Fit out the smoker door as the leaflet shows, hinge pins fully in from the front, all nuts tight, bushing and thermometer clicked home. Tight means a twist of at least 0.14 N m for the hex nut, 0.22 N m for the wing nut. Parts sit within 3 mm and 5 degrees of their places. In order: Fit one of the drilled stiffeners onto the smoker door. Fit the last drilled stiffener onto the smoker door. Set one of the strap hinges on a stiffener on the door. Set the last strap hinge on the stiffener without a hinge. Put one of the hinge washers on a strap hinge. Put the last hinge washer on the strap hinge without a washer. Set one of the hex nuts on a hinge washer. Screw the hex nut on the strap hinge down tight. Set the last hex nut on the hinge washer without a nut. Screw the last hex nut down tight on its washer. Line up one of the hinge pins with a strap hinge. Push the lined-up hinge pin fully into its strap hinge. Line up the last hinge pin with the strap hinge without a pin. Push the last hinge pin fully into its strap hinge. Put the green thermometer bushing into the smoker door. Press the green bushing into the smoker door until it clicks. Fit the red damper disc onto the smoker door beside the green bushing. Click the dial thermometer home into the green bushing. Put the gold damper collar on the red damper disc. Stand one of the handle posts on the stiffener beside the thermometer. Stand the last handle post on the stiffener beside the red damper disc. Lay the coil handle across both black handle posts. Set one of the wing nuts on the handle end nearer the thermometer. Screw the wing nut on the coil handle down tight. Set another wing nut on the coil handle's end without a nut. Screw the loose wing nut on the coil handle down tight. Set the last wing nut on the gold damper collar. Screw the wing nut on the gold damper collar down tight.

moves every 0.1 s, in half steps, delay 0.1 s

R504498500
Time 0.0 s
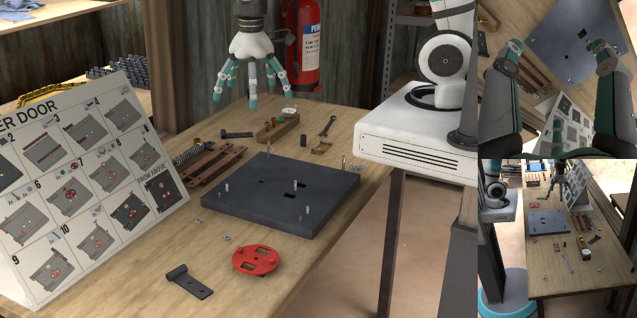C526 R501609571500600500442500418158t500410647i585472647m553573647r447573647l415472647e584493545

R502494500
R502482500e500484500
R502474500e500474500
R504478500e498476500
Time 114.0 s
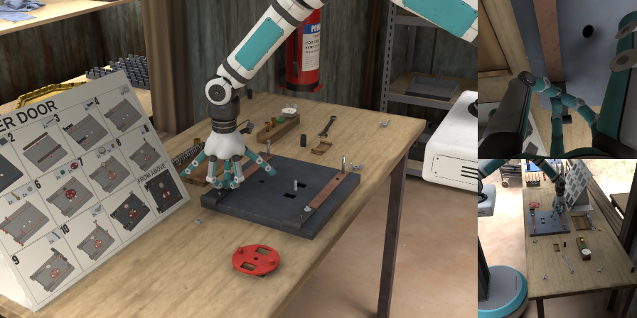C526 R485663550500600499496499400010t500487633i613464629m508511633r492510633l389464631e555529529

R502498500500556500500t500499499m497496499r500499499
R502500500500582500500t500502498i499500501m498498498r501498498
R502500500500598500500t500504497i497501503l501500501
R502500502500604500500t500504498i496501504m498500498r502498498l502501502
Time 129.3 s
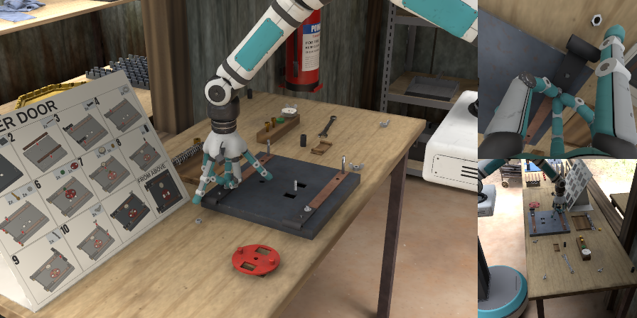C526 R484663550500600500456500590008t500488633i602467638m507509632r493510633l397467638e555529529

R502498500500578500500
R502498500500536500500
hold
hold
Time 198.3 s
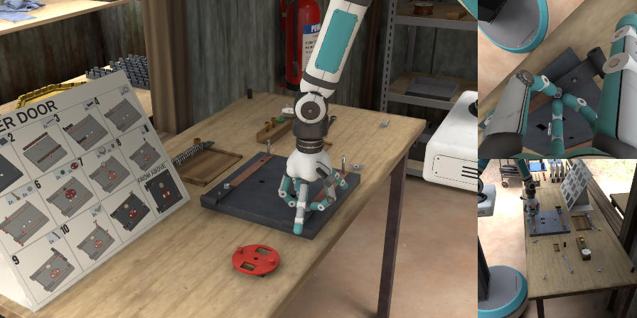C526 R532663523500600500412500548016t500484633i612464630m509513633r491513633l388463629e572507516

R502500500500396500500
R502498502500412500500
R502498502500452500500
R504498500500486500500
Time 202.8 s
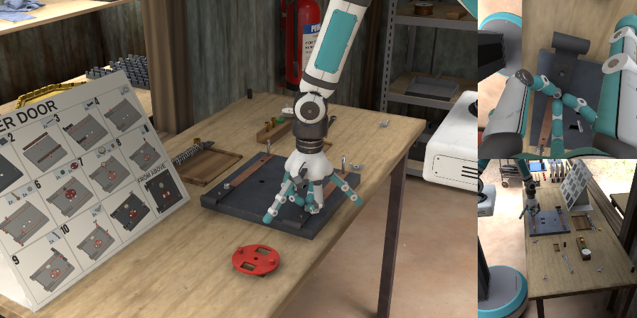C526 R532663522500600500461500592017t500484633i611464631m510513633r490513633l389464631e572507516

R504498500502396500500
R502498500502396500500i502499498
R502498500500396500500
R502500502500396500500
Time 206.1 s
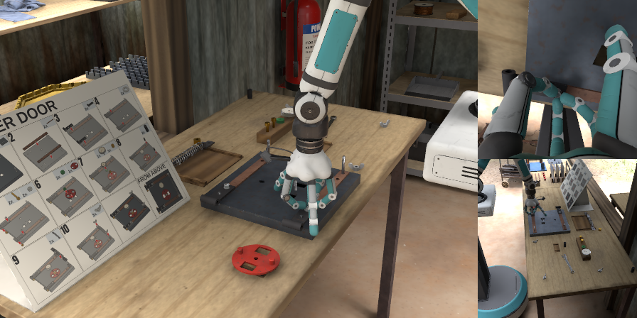C526 R532663522500600500595500532009t500488633i602467638m508510633r493510633l394465635e572507516

hold
Rr501497498
hold
Rm499499499
R502500502500498500500t500501499m499500500r500499499l499500500
R502500502500496500500t500499500m500501500r500501500
R502500502500482502500
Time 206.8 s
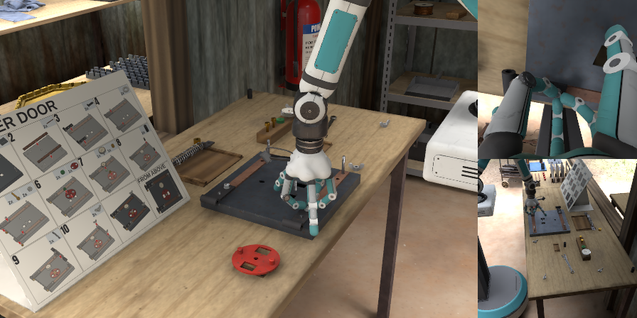C526 R532663522500600500594500533009t500488633i602467638m508510633r493510633l394465635e572507516

R502500500500460502500m501501500r500501500l500499500
R502500500500434500500t500498500m501501500r500501500
R502500500500412500500t500498500m502502500r499502500
R502498502500400500500t500497500m502502500r498503500l501501501
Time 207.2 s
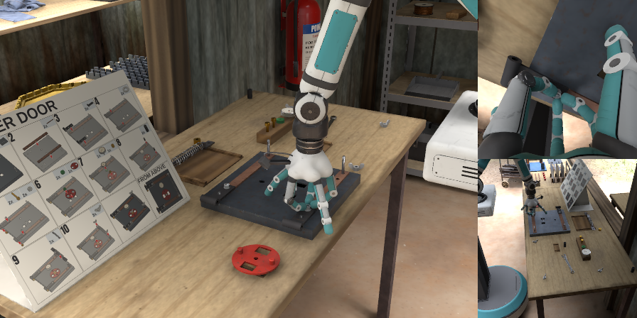C526 R532663522500600500576500565012t500486633i602467638m509511633r492512633l394465635e571507516

R504498502500396500500
R504498500500396500500t500499500i505498497r499501500l497500498
R502498500500396500500i508497494m500501500l495499496
R502498500500396500500i508497494r500499500l495498495
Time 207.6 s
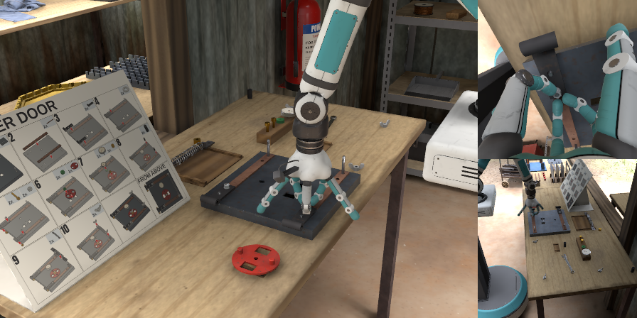C526 R532663523500600500508500600017t500484633i605466636m510513633r491514633l393465635e571507516

R502498500500396500500i505498495
R504498500500396500500l497499497
R502498500500396500500i504499496
R502498500500396500500
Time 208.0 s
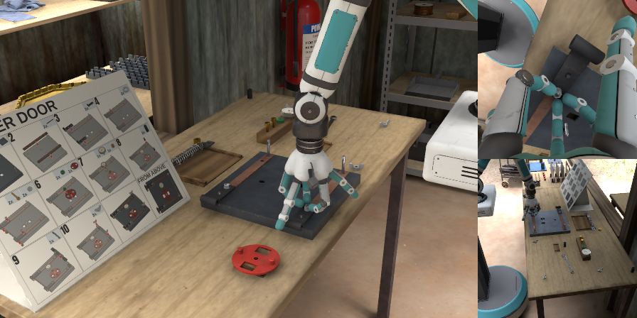C526 R532663522500600500436500577016t500484633i609465633m510513633r491513633l389464630e572507516

R502500500500396500500i504499496l499500499
R504500502500396500500
R502498502502396500500
R502498500502400500500
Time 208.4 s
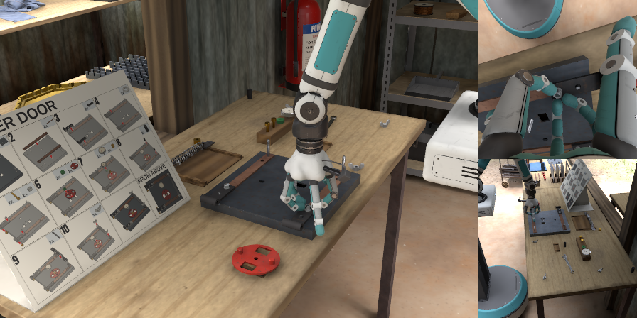C526 R532663523500600500400500509016t500484633i609465633m510513633r491513633l388464629e571507517

R502498498500436500500
R504498500500476500500
hold
hold
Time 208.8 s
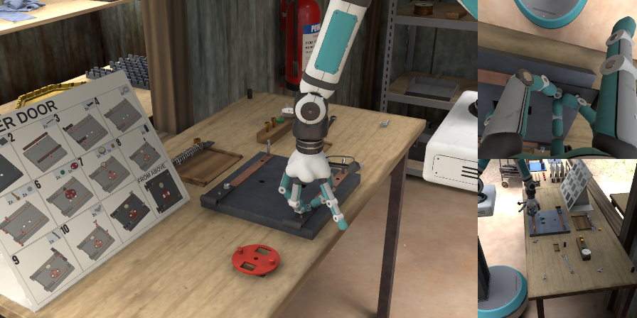C526 R532663522500600500405500470016t500484633i609465633m510513633r491513633l387464629e571507516

R502498500500502500500t500502500m499499500r501499500
R502498500500508500500t500505500m497496500r503496500
R502498502500526500500t500505500
R502498502500548500500t500505500m497496500r503496500
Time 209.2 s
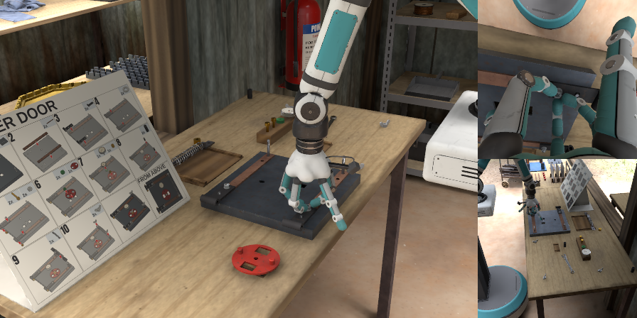C526 R532663522500600501403500475011t500487633i609465633m509511633r492511633l387464629e571507516

R502498500500574502500t500500499m499500500r503495500
R502500500500594502500t500501499m499499499r500499499
R502502500498604500500t500503497i503499497m498498497r501498497l502501502
R502502500498606500500t500504498i501500499m498498498l504501504
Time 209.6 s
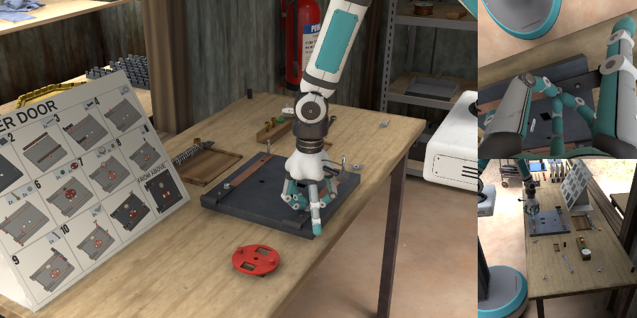C526 R532663523500600501406500533009t500487633i609465633m508510633r493509633l387464629e572507516

R502500500500604500500i499500500r501499498l505502505
R502500500500604502500i499500501r501499499l506502505
R500500500500606502500l503501503
R500500502500606500500
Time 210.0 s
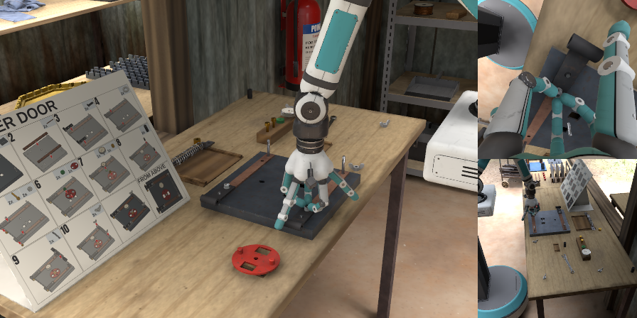C526 R532663522500600500457500590008t500487633i605466636m508510633r493509632l393466635e572507516

R500500502500604500500i501500499l503501502
R500500502500604502500r502498499l501500501
R500500502500604502500l501500501
R502500502500606500500i498500501l501500501
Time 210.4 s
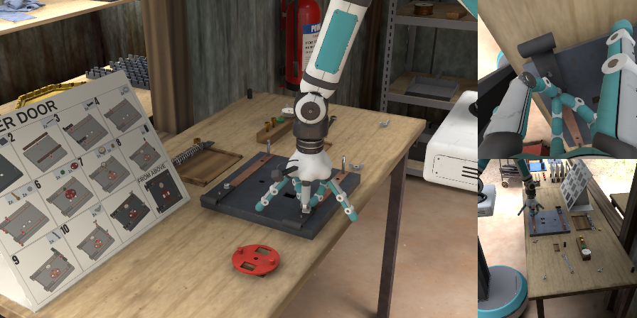C526 R532663522500600500533500595008t500487633i606466635m507510633r492509633l394466636e572507516

R502500502500606500500i497501502l500500499
R502500502500604502500
R502500502500588502500i497501502
R502500502500550500500
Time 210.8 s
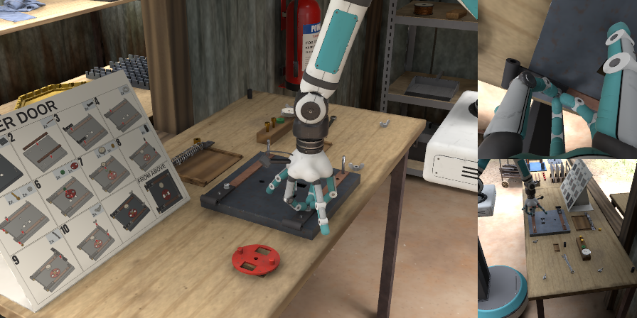C526 R532663522500600500589500545008t500487633i604466637m507510633r492509633l397467638e572507516

hold
hold
R502498500500500500500
hold
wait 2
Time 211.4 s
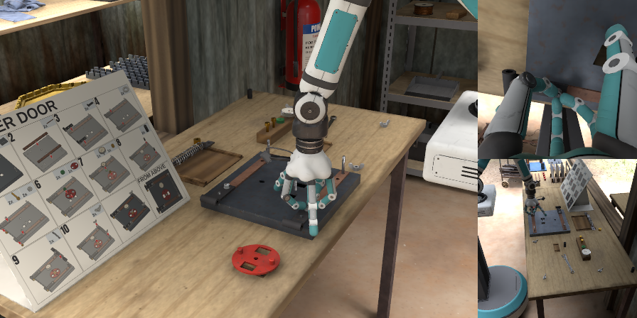C526 R532663522500600500595500532008t500488633i602467638m507510633r492509633l398467639e572507516

Rr503498497l496499497
R502500502500498500500t500501499m499499499r501499499l498499498
R502502502500492500500t500499500m500501500r500500501l499500500
R502502502500474502500r500501500
R502500502500450502500m501501500r499501500
R502500502500424500500t500498500m501501500r499502500
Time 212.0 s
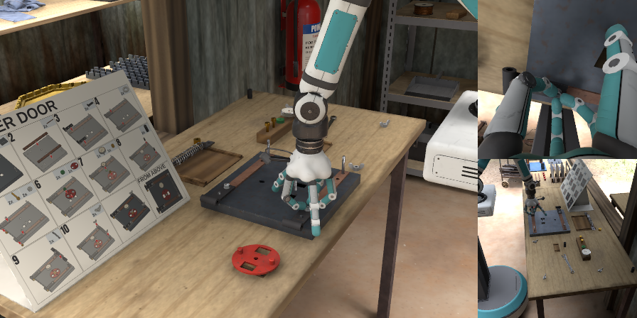C526 R532663522500600500591500541009t500487633i602467638m507510633r492509633l398467639e571507516

R502500502500406500500t500498500m502502500r499502500l502500501
R504498500500398500500t500496500m502502500r498503500
R504498500500396500500r498503500l503501502
R502498500500396500500t500499500i504499497r499502500l496499498
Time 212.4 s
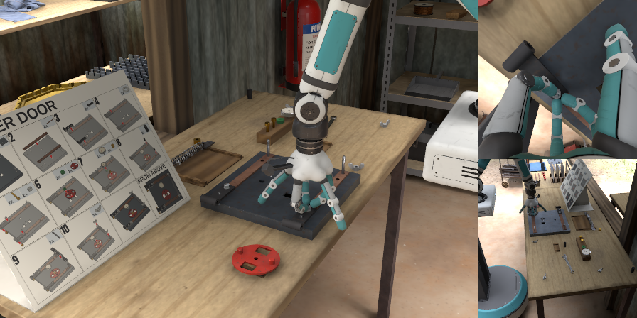C526 R532663523500600500548500588014t500485633i602467638m509512633r491512633l400467639e571507516

R502498500500396500500i507498495r500501500l491497493
R502498500500396500500i508497493r501500500l489497492
R502498500500396500500i507498494l491497493
R502498502500396500500l495498495
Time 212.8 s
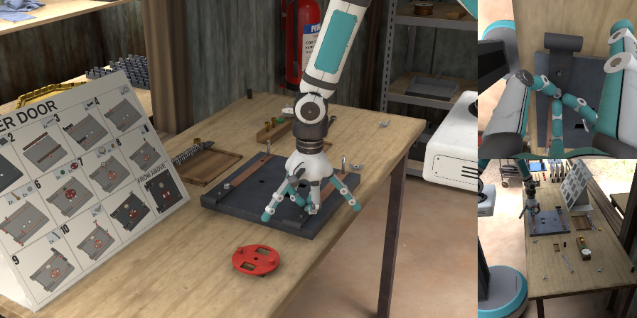C526 R532663522500600500472500596017t500484633i608465634m510513633r490514633l393465634e571507516

R504498502500396500500
R504500500500396500500i502499499l498499498
R502500500500396500500
R502498500502396500500
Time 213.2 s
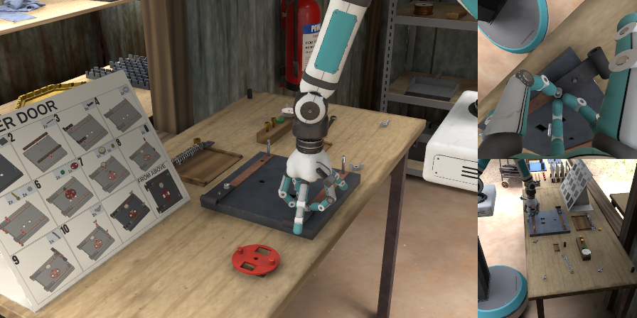C526 R532663523500600500412500548017t500484633i612464630m510513633r490513633l388463630e571507516

R502498500502396500500
R502498500500412500500
R502498500500452500500
R502498502500486500500
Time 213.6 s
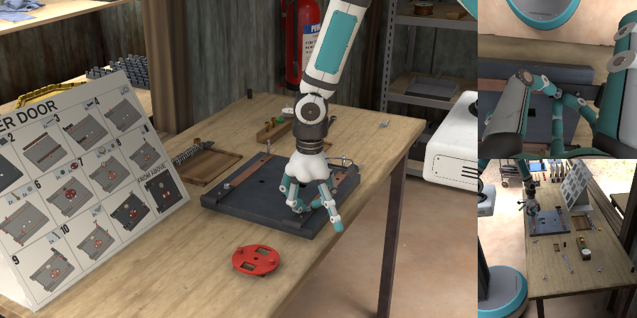C526 R532664522500600500403500477017t500484633i613463629m510513633r490513633l387463629e571507516

hold
R504498500
Rt500503500m498497500r502497500
R502498500500502500500t500506500m497496500r503496500
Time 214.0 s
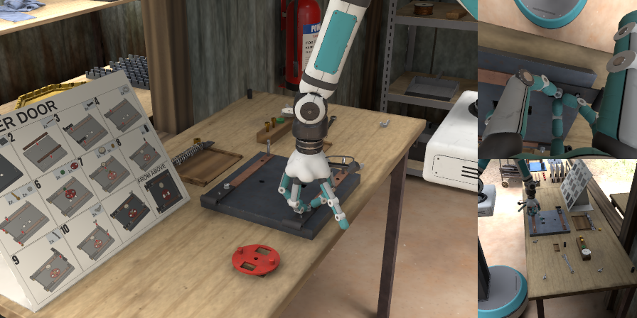C526 R532663523500600500404500471016t500484633i613463629m510513633r490513633l387463629e571507516

R502498500500512500500m497496500r503495500
R502498500500532500500t500506499m497495499r503495499
R502500500500556502500t500502499m499499499r501499499
R502500500500582502500t500503497i498501502m498498497r502498497l502501502
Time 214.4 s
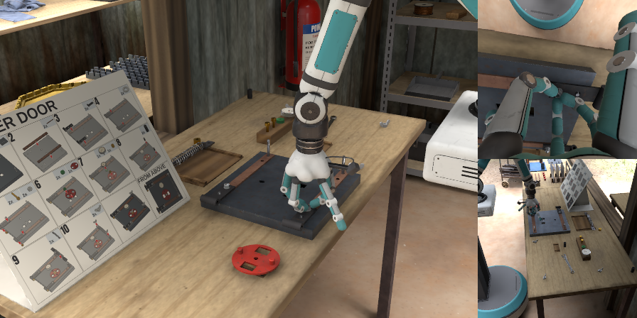C526 R532663522500600500402500482009t500488634i613463629m508510634r493510634l387463629e572507516

R502500500500598500500i496502504l504501504
R502502502498604500500i495502505r501498498l505502504
R502500502500604502500i495501504l504502504
R502500502500604502500
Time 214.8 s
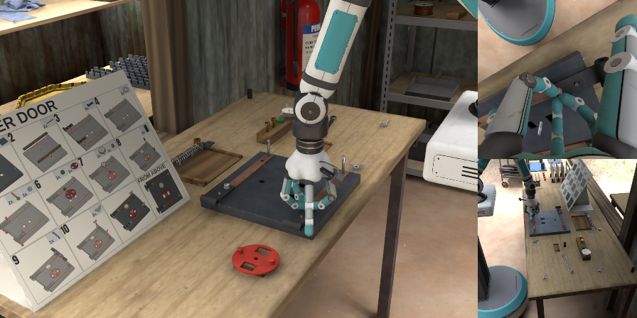C526 R532663522500600500412500548009t500488633i610465632m508510633r493510633l390464632e571507516

R502500500500604500500l504501503
R500500500500606500500l502500501
R500500502500606502500
R502500502500604502500m498498499l502501501
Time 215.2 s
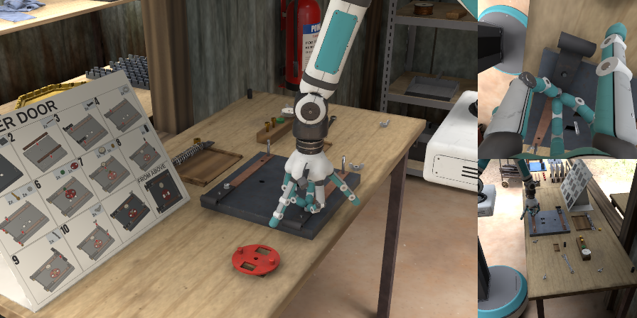C526 R532663522500600501472500596009t500488633i603466638m508510633r492510633l395466636e571507516

R502500502498604502500i504499497m498499499l504501503
R502500502498604500500
R502500502500604500500
R502500500500604500500
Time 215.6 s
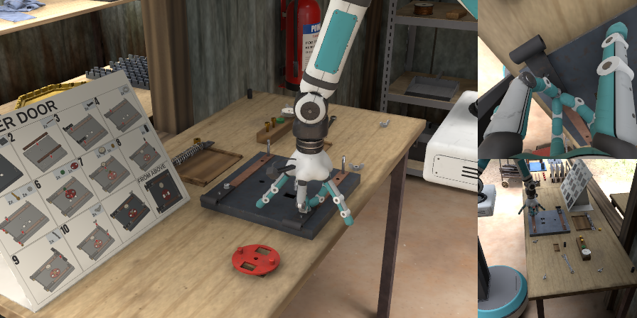C526 R532663522500600500547500588009t500488633i605466637m507510633r492510633l397466637e571507516

R502500500500604502500
R502500500500578500500
R502500500500536500500
hold
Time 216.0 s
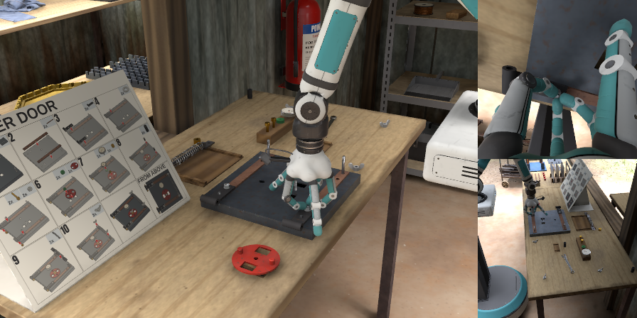C526 R532663523500600500593500536009t500488633i606465635m507510633r493511633l398467638e571507516

Rm498498498
Rt500502499
Rt500501499m499499499r501499499
R502500500500496500500t500499500m500501500r500500501
R502500500500480500500r500501500
R502500500500460500500m501501500r499501500
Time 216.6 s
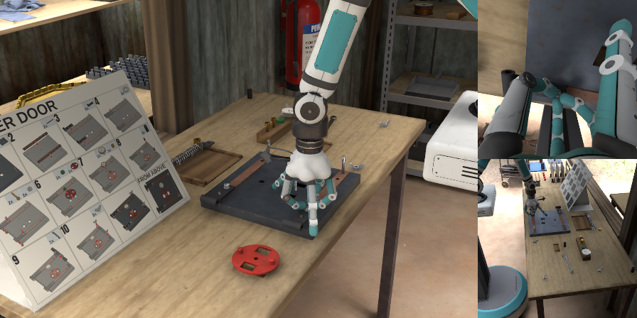C526 R532663523500600500594500533009t500488632i606465635m507510633r492511633l398467638e571507516

R504500500500436500500t500498500m501501500
R504500502500412500500t500498500m501502500r499502500
R504498502500398500500t500497500m502502500r498503500
R502498500500396500500r499502500
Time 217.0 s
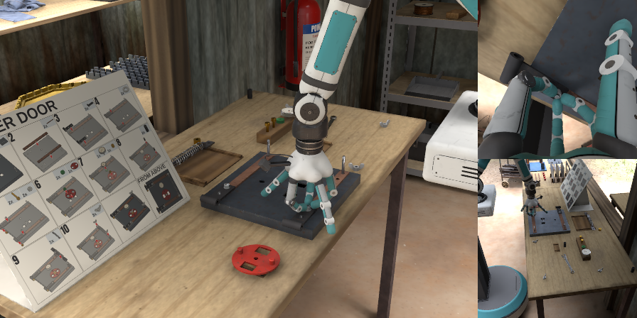C526 R532664523500600500570500572012t500486633i606465635m508511633r492512633l398467638e571507516

R502498500500396500500
R502498500500396500500t500499500i503499498r500499500l495499496
R502498500500396500500i504499496l492498494
R504498500500396500500i504499496l491497493
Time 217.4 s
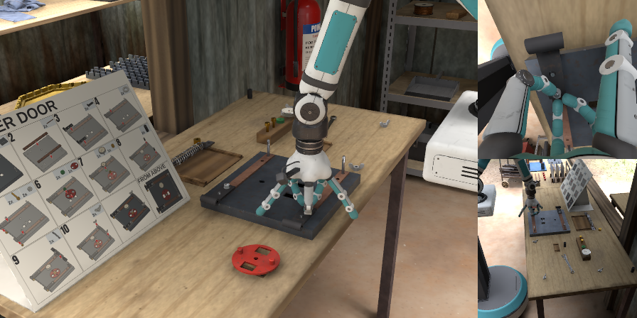C526 R532664523500600500499500600016t500484633i607465635m510513633r491514633l398466638e571507516

R504498502500396500500l493498494
R502498502500396500500i506498495
R502498500500396500500
R502498500500396500500l496499496
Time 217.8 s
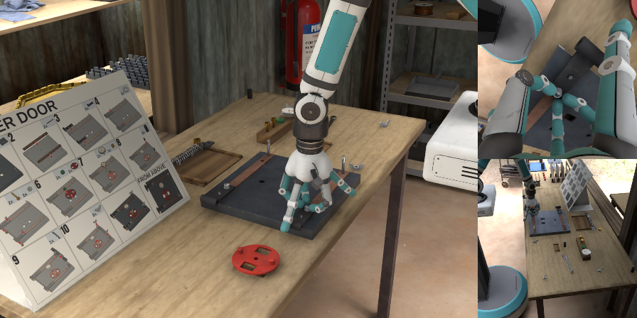C526 R532664523500600500429500570016t500484633i607465634m510513633r491513633l390464632e571507516

R502498500500396500500l496499496
R502498500500396500500i503499497
R502498500500400500500
R502500500500434500500
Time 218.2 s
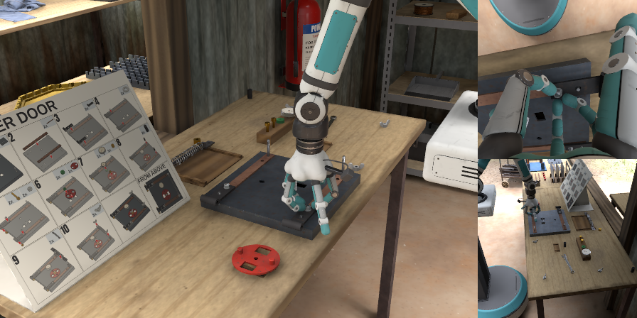C526 R532664523500600500400500499016t500484633i611464631m510513633r491513633l390465632e571507516

hold
hold
hold
R504498500500502500500t500503500i501500498m498498500r502497500
R504498500500508500500t500505500m497496500r503496500
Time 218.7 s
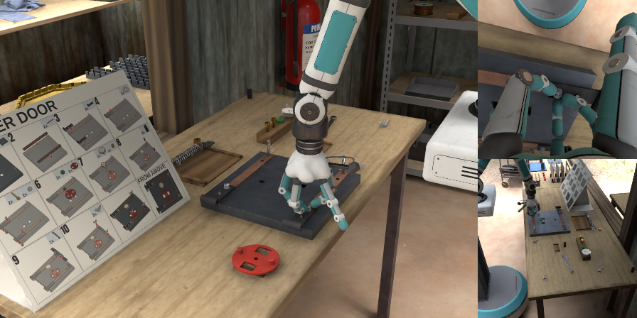C526 R532664522500600500404500471016t500484633i611464631m510513633r491513633l391465632e571507516

R502498502500526500500t500505500m497496500r503496500
R502498502500548500500t500505500m497496500r503495500
R502498500500574500500t500501499m499499499r501499499
R502500500500594500500t500502497i502499498m497499497r501499497l499499499
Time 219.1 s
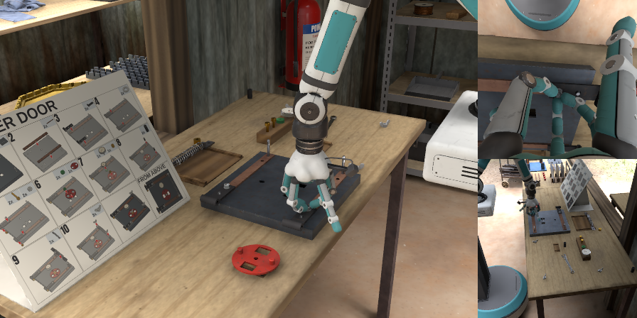C526 R532664523500600500401500490009t500488634i609465633m509510634r493510634l391465632e571507516

R502500500500602502500i500500499r501499497l501500500
R502500500500604502500i499500500m498499498l501500501
R502498500500606500500i499500500r501499500l501500501
R502498502500604500500
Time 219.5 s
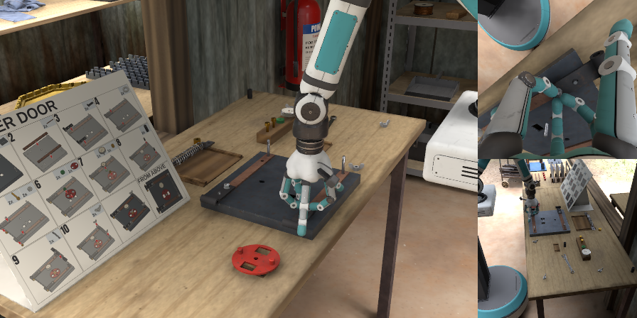C526 R532664522500600500419500559009t500487632i606466635m508510632r493510632l393465635e571507516

R502498502500604502500
R502500502500604502500i503499497l501500500
R502500502500604500500
R502498500498604500500
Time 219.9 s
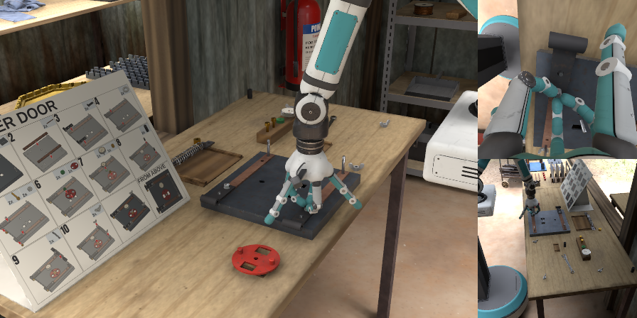C526 R532664522500600501485499599009t500487632i603466638m507510632r493509633l393465635e571507516

R502500500500604502500l504502503
R502500502500604502500
R502500502500604500500
R502500502500606500500
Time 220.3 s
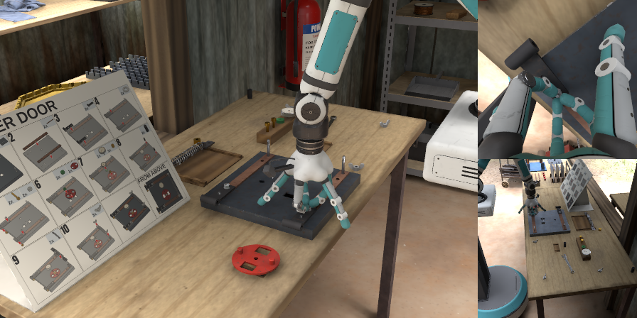C526 R532664522500600500559500581009t500487632i602467638m507510632r493510633l396466637e571507516

R502500500500588500500
R502500500500548500500
hold
hold
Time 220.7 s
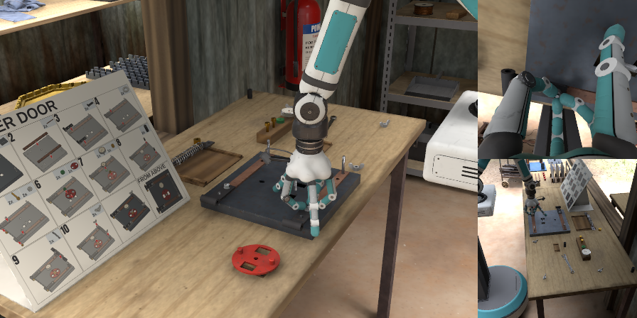C526 R532664523500600500594500533009t500487632i602467638m507510632r493510633l398467638e571507516

R502500500500496502500t500502499i504499497
R502500500500492502500t500501500i502499499r500499500
R502500502500474500500t500499500i501500500m501500500r499500500
R502500500500450500500m501501500r500501500
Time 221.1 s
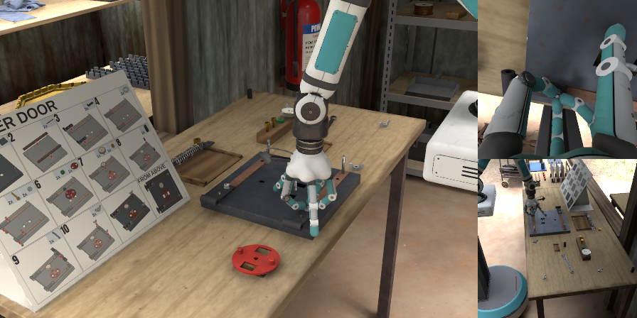C526 R532664522500600500594500534009t500487632i603466638m507510632r493510633l398467638e571507516

R502500500500422500500t500498500i499500501r500501500
R502500500500404500500m501502500r500502500
R502498502500398500500t500498500m501502500r499502500
R504498502500396500500r499502500
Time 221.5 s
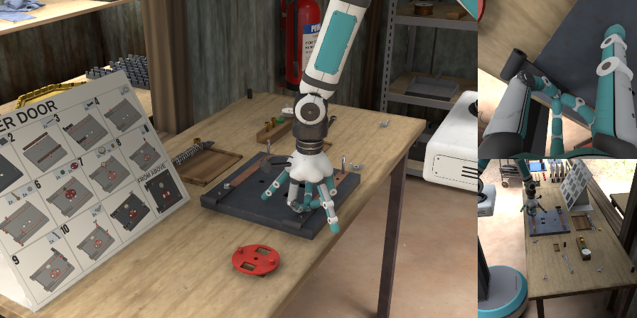C526 R532664522500600500564500577012t500486632i602467639m508511632r492511633l398467638e571507516

R504498500500396500500i502500499r499502500l499500499
R502498500500396500500i506498495l494498496
R502498500500396500500i507498494l492497494
R502498500500396500500i504499496m500501500l492497494
